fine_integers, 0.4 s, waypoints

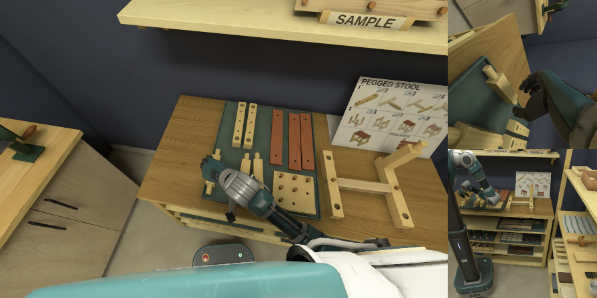R 406 -4 961, 60 -20 -77, 29 96 -3, 42, tips 15 18 124, 21 75 126, 4 75 125, -13 76 122, -28 78 109. Base. Head -4 59. Camera 119 -8 1584, 51 -4 -86, -7 -100 0
40581,-373,96146,3546,24363,-1617,4249,1520,1789,12437,2086,7543,12564,441,7534,12527,-1267,7613,12162,-2771,7759,10916,0,0,0,-714,10289

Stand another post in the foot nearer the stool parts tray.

40578,2552,93910,2898,24594,-1065,4202,1509,1798,12438,2084,7609,12518,445,7578,12538,-1257,7659,12154,-2777,7740,10917,-2,-7,1,-719,10288
